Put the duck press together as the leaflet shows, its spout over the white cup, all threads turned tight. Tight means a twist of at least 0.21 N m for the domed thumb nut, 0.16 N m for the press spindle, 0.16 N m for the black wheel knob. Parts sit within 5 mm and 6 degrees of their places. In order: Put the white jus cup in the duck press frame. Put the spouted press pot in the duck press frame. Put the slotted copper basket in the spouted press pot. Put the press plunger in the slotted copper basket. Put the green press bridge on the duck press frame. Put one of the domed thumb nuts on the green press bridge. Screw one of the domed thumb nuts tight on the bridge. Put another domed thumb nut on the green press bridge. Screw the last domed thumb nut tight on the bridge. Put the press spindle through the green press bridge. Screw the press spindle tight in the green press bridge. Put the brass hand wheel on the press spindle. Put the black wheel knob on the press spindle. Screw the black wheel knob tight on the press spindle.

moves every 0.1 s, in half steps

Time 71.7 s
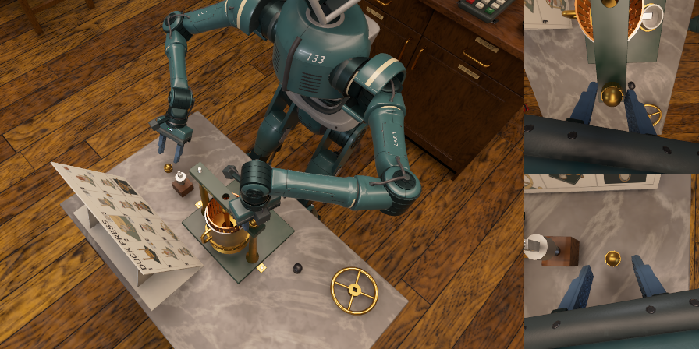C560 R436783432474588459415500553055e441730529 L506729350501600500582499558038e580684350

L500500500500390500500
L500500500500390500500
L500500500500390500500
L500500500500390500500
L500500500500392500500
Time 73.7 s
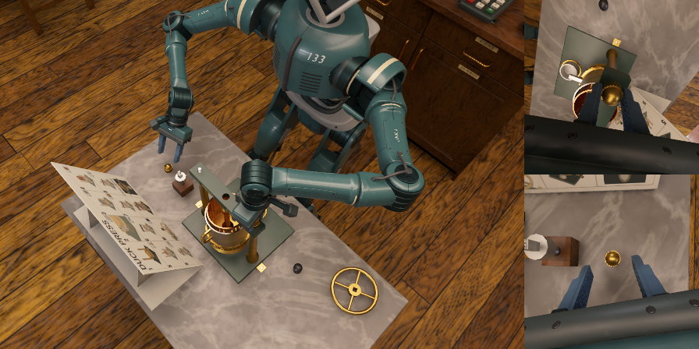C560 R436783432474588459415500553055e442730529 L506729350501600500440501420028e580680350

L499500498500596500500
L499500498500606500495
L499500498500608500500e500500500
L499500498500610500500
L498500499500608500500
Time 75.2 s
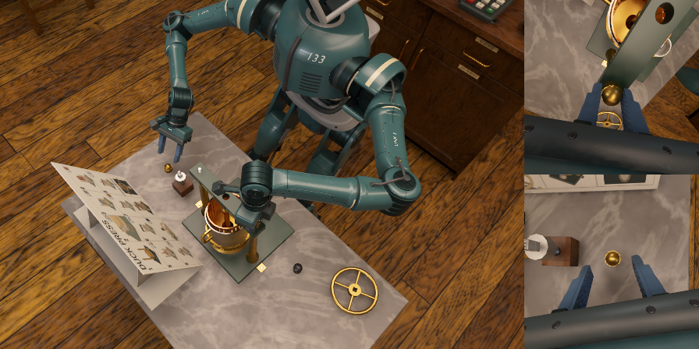C560 R436783432474588459415500553055e442730529 L506729350501600500555499584028e580685350

L498500501500610500500e500500500
L498500501501608502500
L498500501501608502500
L498500501500608500500
L498500501500608500500
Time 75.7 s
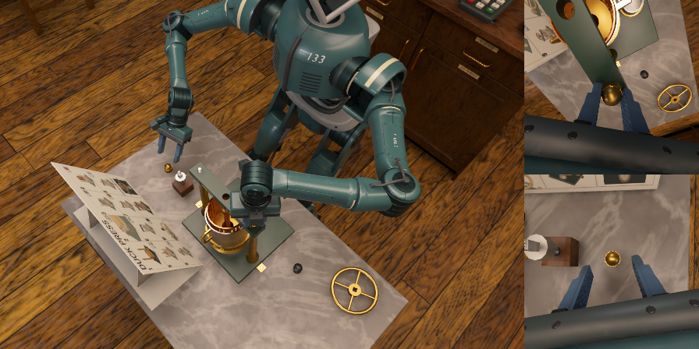C560 R436783432474588459415500553055e442730529 L506729350501600500600499495028e580686350

L498500501500608500500e500500500
L498500501500608500500
L498500501500604500500
L500500500500588500500
L500500500500570500500
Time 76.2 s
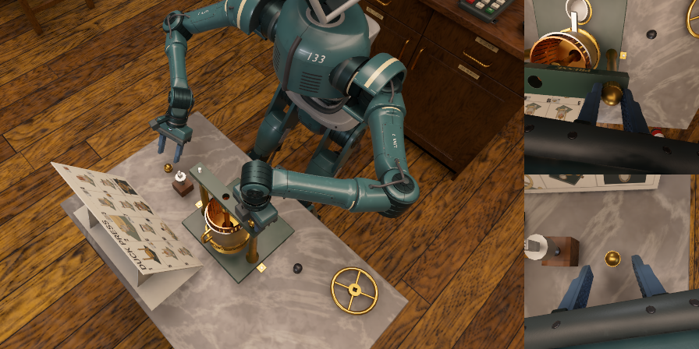C560 R436783432474588459415500553055e442730529 L506729350501600500559500420028e580687349

L500500500500540500500
hold
hold
L500500500500476500511
L500500500500450500500
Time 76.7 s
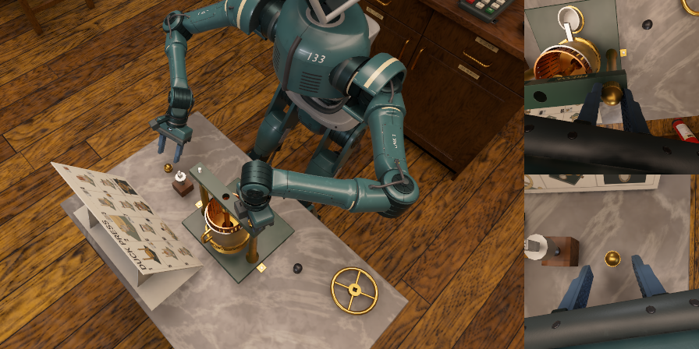C560 R436783432474588459415500553055e442730529 L506729350501600500544500410030e580687349

L500500500500424500500e498494501
L500500500500402500500
L500500500500394500500
L500500500500392500500
L500500500500390500500e498494501
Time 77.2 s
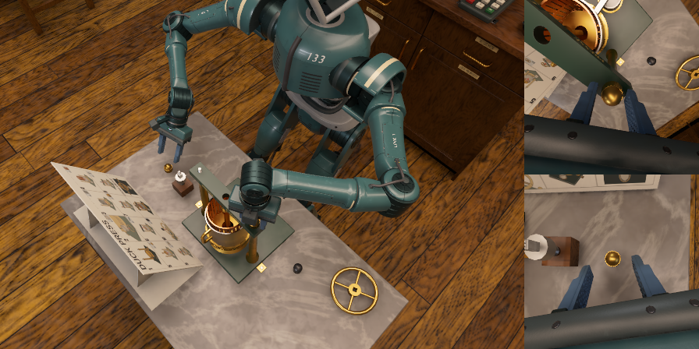C560 R436783432474588459415500553055e442730529 L506729350501600500598499478039e580686349

L500500500500390500500
L500500500500392500500
L500500500500392500500e504492501
L500500500500390500500
L500500500500392500500
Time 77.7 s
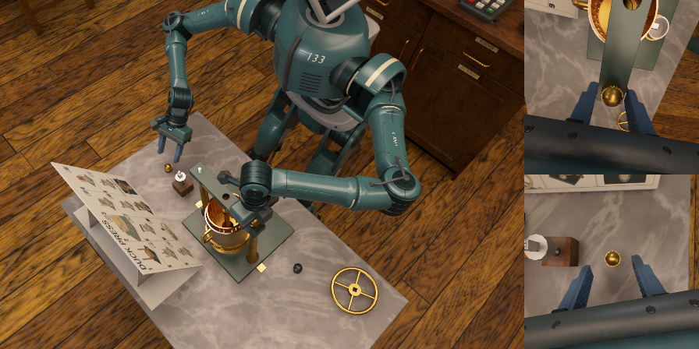C560 R436783432474588459415500553055e442730529 L506729350501600500567499574039e580684350

L500500500500392500500
L500500500500390500500
L500500500500392500500
L500500500500392500500e502488501
L500500500498392501500
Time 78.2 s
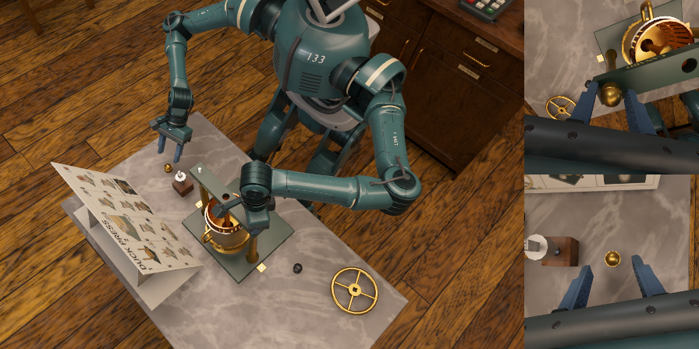C560 R436783432474588459415500553055e441730529 L506729350501600501471500596039e580683350

L500500500500392500500
L500500500500392500500
L500500500500390500500
L500500500500390500500
L500500500500392500500
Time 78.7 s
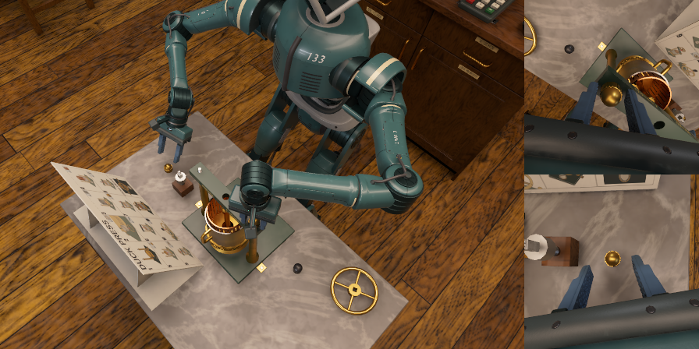C560 R436783432474588459415500553055e442730529 L506729350501600500403501523039e580682350

L500500500500392500500
L500500500500390500500e501488502
L500500500500390500500
L500500500500396500500
L500500500502420499500
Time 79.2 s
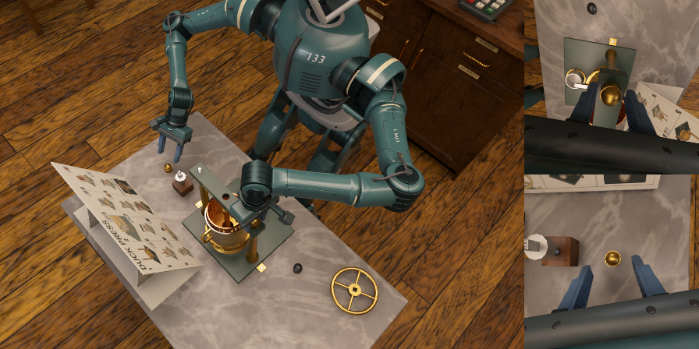C560 R436783432474588459415500553055e442730529 L506729350500600500430500429039e581680350

L500500500502450499485
L500500500500496500500
L500500500500540500500
L500500500500574500500
L499500498500596500500
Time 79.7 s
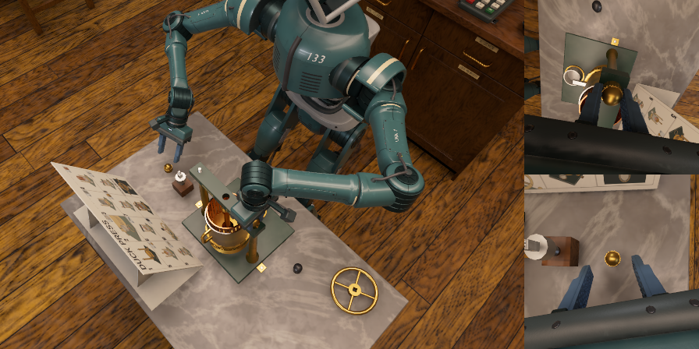C560 R436783432474588459415500553055e441730529 L506729350501600501423501436026e580681350

L499500498500606500500
L499500498500608500500e500500500
L499500498498606501500
L498500499498606501500
L498500499500608500500
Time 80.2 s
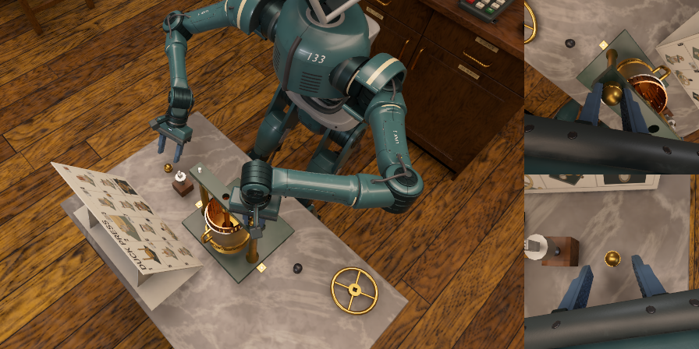C560 R436783432474588459415500553055e442730529 L506729350501600500405501531026e580682350

L498500499500608500500
L498500499501608502500
L498500499501608502500
L498500499500608500500e498498501
L498500499500608500500
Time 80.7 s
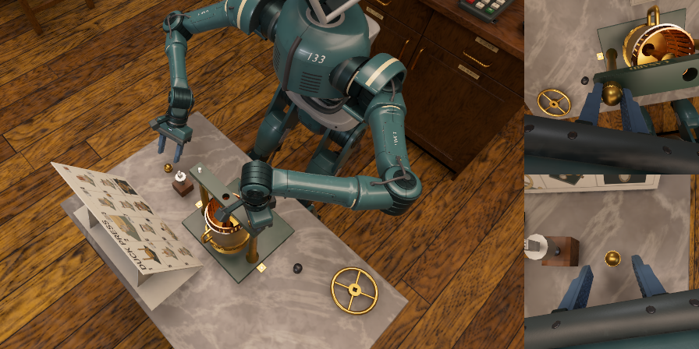C560 R436783432474588459415500553055e442730529 L506729350502600500478500598026e580684350

L498500499501608502500
L498500499501608502500
L498500499501608502500
L498500501500606500500
L498500501500606500500
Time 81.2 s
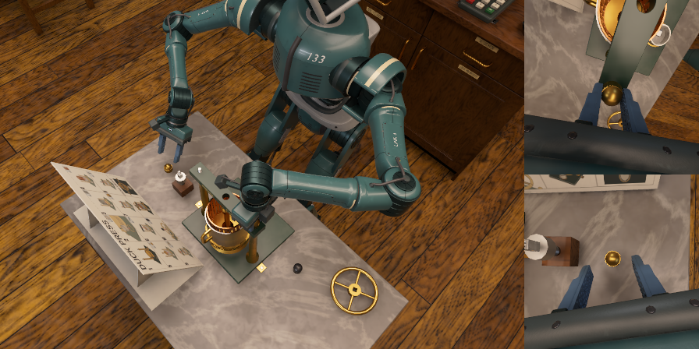C560 R436783432474588459415500553055e441730529 L506729350501600500572499570026e580685350

L498500501501608502500e500498500
L498500501501608502500
L498500501500608500500
L498500501500608500500
L498500501500608500500
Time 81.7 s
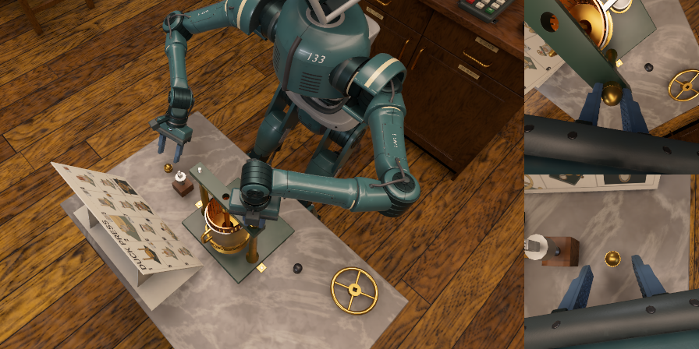C560 R436783432474588459415500553055e442730529 L506729350501600500597499475026e580686350

L498500501500608500500
L498500501500606500500
L500500500500590500500e500498500
L500500500500568500500
L500500500500538500500
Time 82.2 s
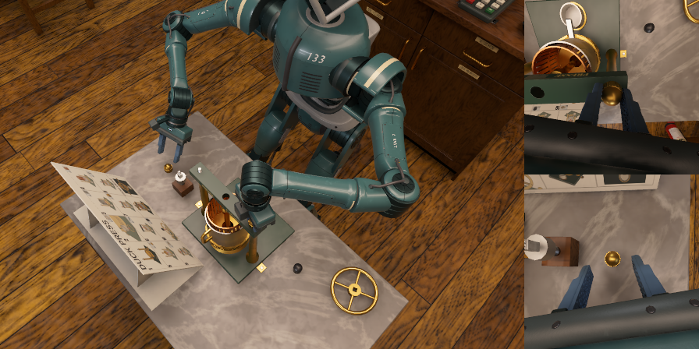C560 R436783432474588459415500553055e442730529 L506729350501600500542500409026e580686349

hold
hold
L500500500500478500512
L500500500500452500500
L500500500500428500500
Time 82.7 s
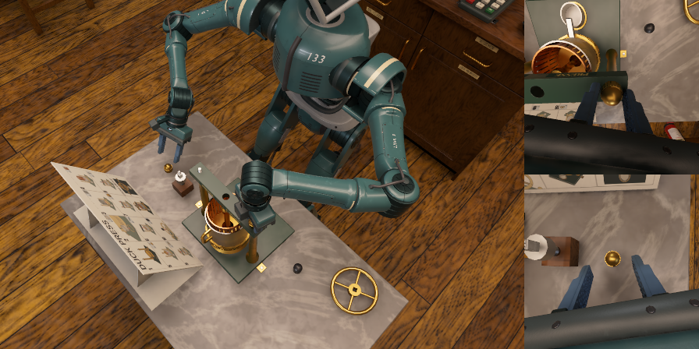C560 R436783432474588459415500553055e442730529 L506729350501600500548500412033e580687349

L500500500500408500500
L500500500500400500500
L500500500500398500500e498494501
L500500500500398500500
L500500500500398500500
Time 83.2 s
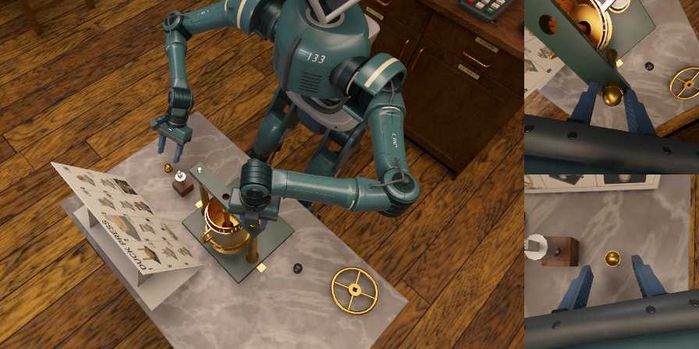C560 R436783432474588459415500553055e442730529 L506730350501600500600499491038e580686350

L500500500500398500500e504492501
L500500500500398500500
L500500500500398500500
L500500500500398500500
L500500500500400500500
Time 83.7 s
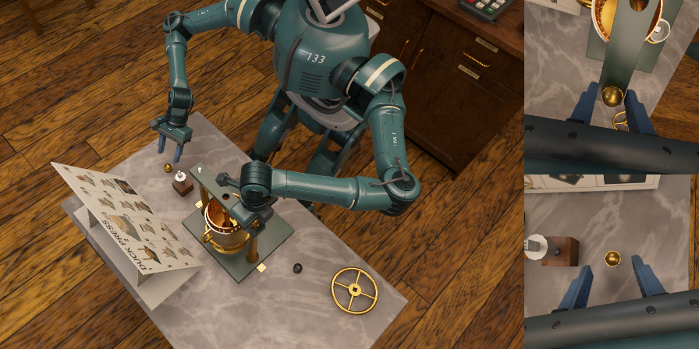C560 R436783432474588459415500553055e441730529 L506730350501600500563499577038e580685350

L500500500500398500500
L500500500500398500500
L500500500498398501500e504490501
L500500500498398501500
L500498500500398500500
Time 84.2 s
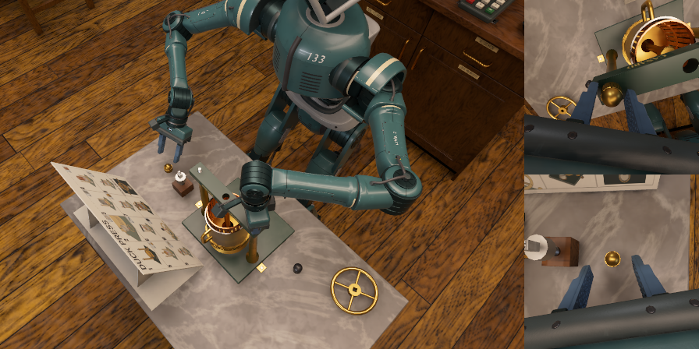C560 R436783432474588459415500553055e442730529 L506729350501600500471500596038e580683350

L500500500500398500500
L500500500500400500500
L500500500500398500500
L500500500500398500500e502490501
L500500500500398500500
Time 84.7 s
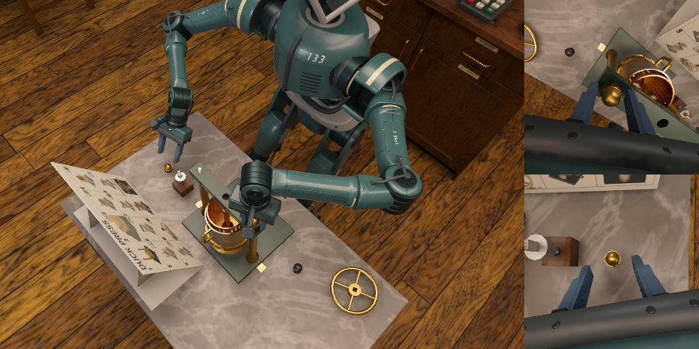C560 R436783432474588459415500553055e442730529 L506730350501600500405501530038e580682350

L500500500500398500500
L500502500500398500500
L500500500500404500500
L500498500500424500500
L500500500500454500486
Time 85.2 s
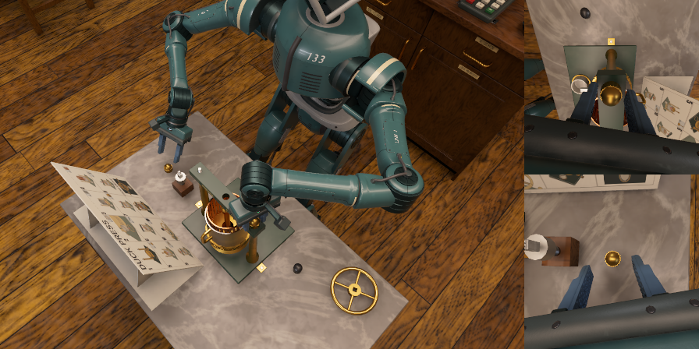C560 R436783432474588459415500553055e442730529 L506729350501600500417501445038e580681350

L500500500500498500500
L500500500500538500500
L498500499500574500500
L499500498500596500500e498498501
L498500499500606500495
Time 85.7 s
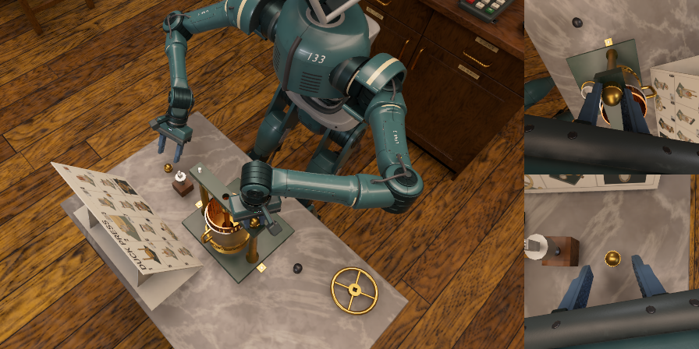C560 R436783432474588459415500553055e442730529 L506730350501600500401501483027e580682350

L498500499500608500500
L498500499500608500500
L498500499500608500500
L498500499501608502500
L498500499501608502500
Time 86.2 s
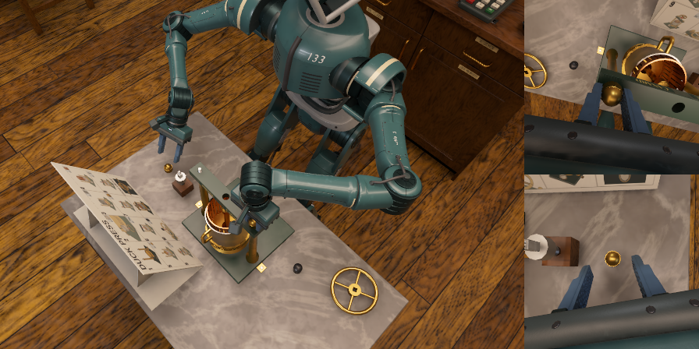C560 R436783432474588459415500553055e441730529 L506730350501600500434501575027e580684350

L498500501501608502500e500498500
L500500500500606500500
L500500500500606500500
L500500500500606500500
L500500500500608500500
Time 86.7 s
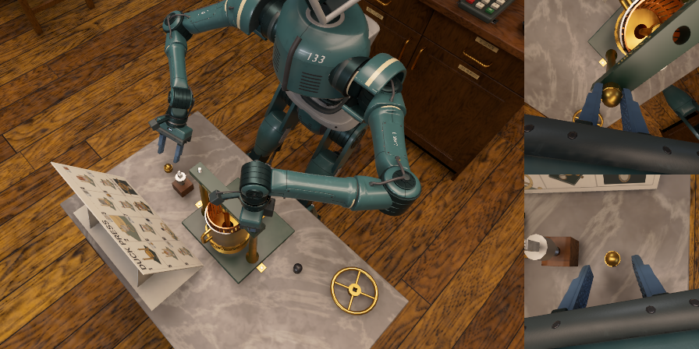C560 R436783432474588459415500553055e441730529 L506730350501600500520499598026e580684350

L499500498500606500500
L499500498500598500500
L499500498500586500500
L499500498500572500500e500498500
L499500498500562500500
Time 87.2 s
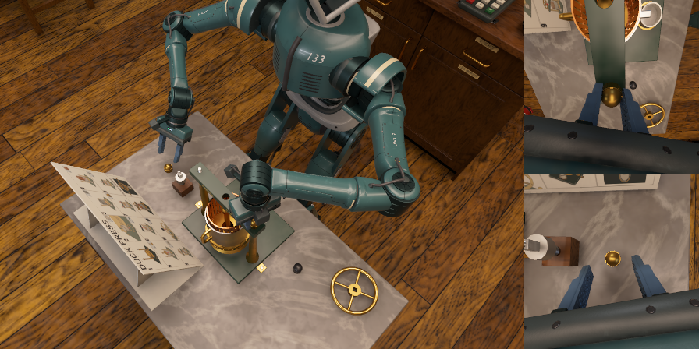C560 R436783432474588459415500553055e442730529 L506730350501600500592499539026e580685350

L499500498500556500500
L499500498500554500500
L499500496500554500500
L499500496500554500500
L499500496500552500500
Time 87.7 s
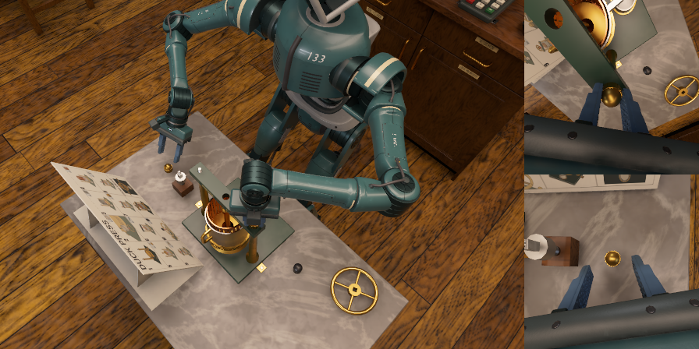C560 R436783432474588459415500553055e442730529 L506730350501600500599499487026e580686349

L497500497500552500500
L497500497500554500500
L497500497500554500500
L497500497500554500500
L497500497501554502500e504494501
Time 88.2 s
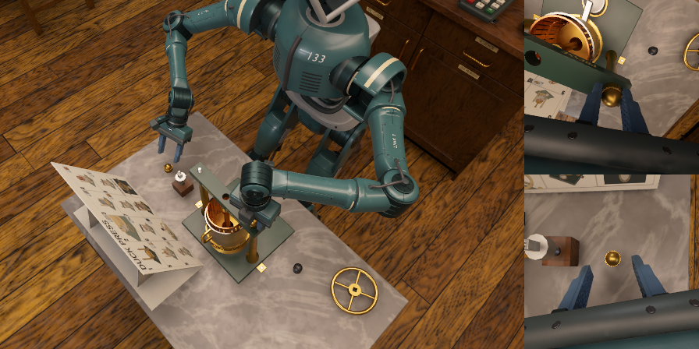C560 R436783432474588459415500553055e442730529 L506730350502600501580499440026e579687349

L497500497499554502500
L497500497498550501500
L498500499500532500500
L500500500500496500500
hold
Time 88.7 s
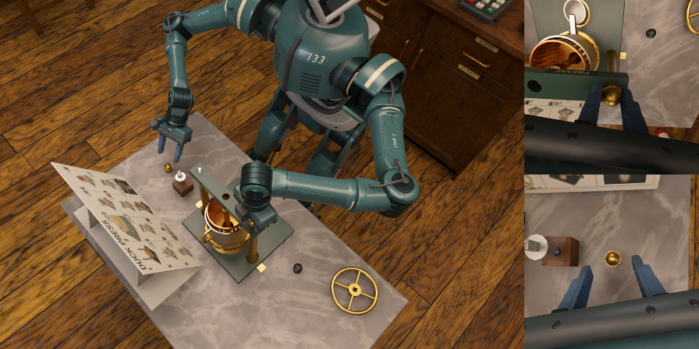C560 R436783432474588459415500553055e441730529 L506730350501600500556500417027e580686349

hold
hold
hold
L500500500500500500490
hold
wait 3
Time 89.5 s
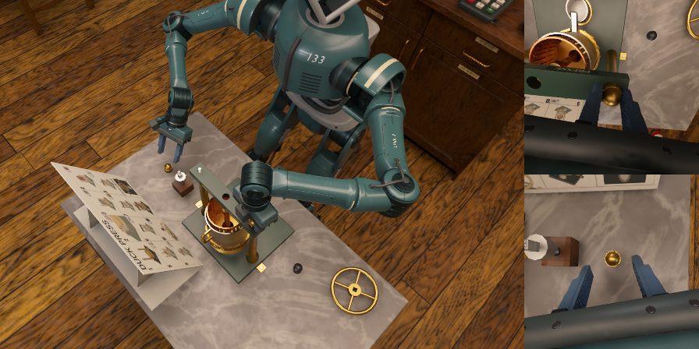C560 R436783432474588459415500553055e441730529 L506730350501600500560500420026e580686349

L500500500500510500500
L500500500500522500500
L500500500500530500500
L500500500500532500500
L500500500500524500500
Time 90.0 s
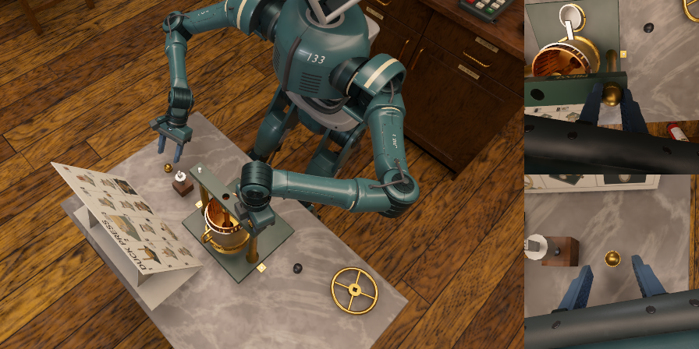C560 R436783432474588459415500553055e441730529 L506730350501600500545500411026e580687349

hold
L500500500500496500500
hold
hold
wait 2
L500500500500500500517
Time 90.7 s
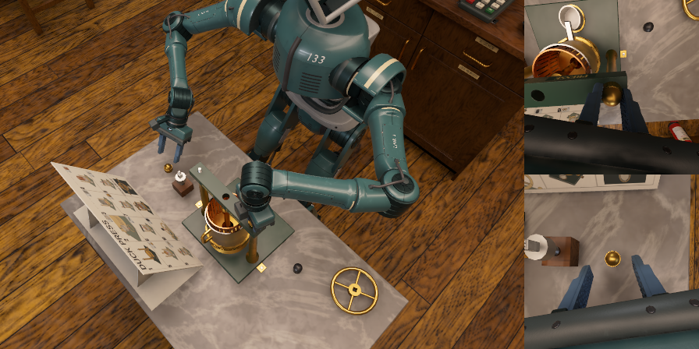C560 R436783432474588459415500553055e441730529 L506730350501600500544500410026e580687349

hold
hold
hold
L500492500
L500474500
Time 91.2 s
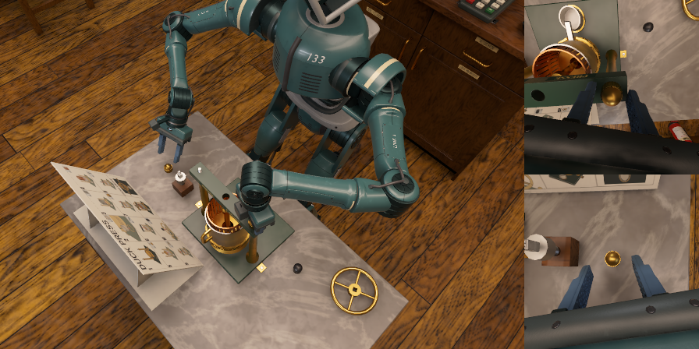C560 R436783432474588459415500553055e441730529 L506729350501600500543500410043e580686349

L501460498498492501508
L506460492496474501500
L511464487495454504500
L518472476493436506500
L525482470492424509500
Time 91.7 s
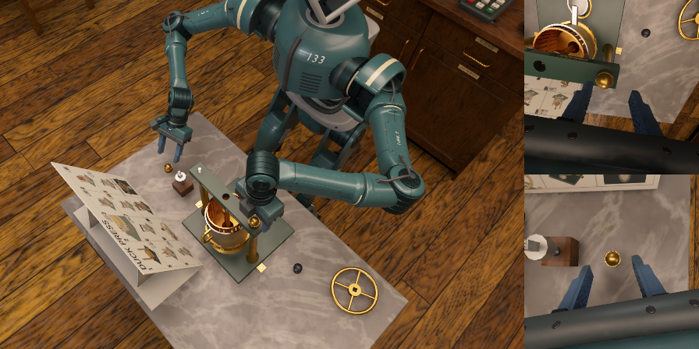C560 R436783432474588459415500553055e441730529 L508719347499600496570498429051e582683350

L524490468493418510500
L522496469493416512500
L521500471493418512500e532496501
L520504474494418514500
L518506474497418518500
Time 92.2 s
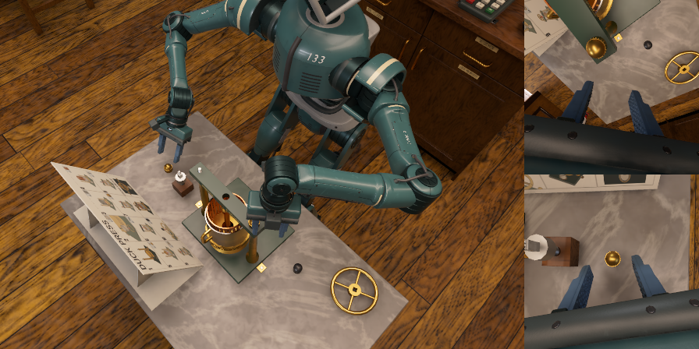C560 R436783432474588459415500553055e441730529 L514718339494599486600506500051e591682350

L518508474497420518500
L518508476497420520500
L517508479498418521500
L516510477498420523500
L516510477499420525500
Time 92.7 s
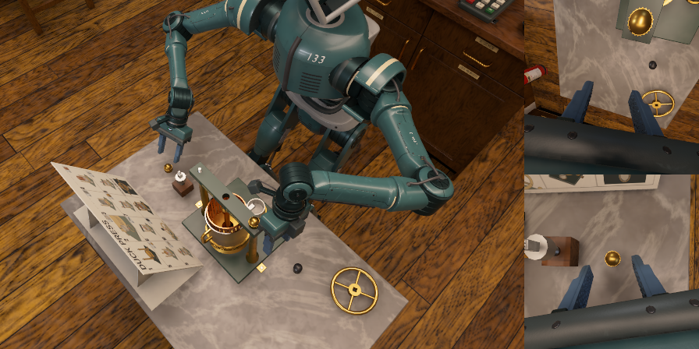C560 R436783432474588459415500553055e441730529 L519721332489597477569524569051e598685350

L515510479499420527500
R499506498 L517510479499420527500e526506505
R498520494 L516512477500422529500e529504506
R496534493 L518510476502424530500
R493544490 L519512478503424532500
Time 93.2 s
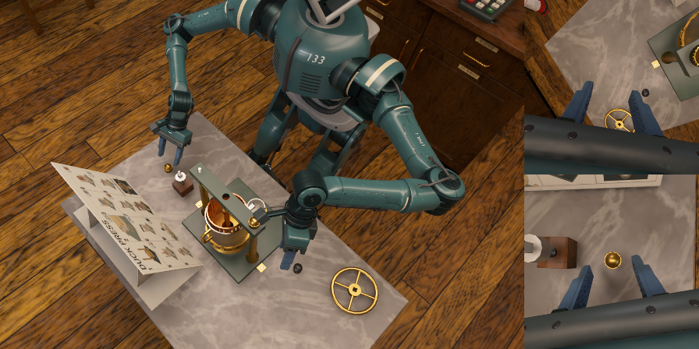C560 R435787431474588459415500553055e442732528 L524724326485593467496532595051e605687352

R494546487 L518512476504424534500
R495538489 L520514476504424536500
R495530491498500501467 L523514473505424538500
R496520495 L525514472505428538500
R497510497 L524514474506434536500
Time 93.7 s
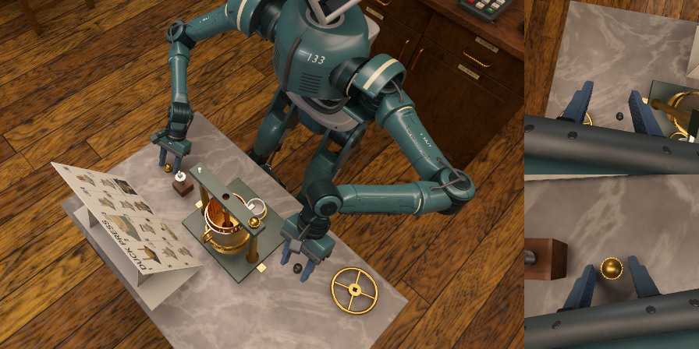C560 R434797428474587459416500553042e444736525 L530728318480589458426515566051e614691354

L521514477506448529500
L515510481504466520500
L508506491500484508500
hold
R500502500499500498495 L500500500
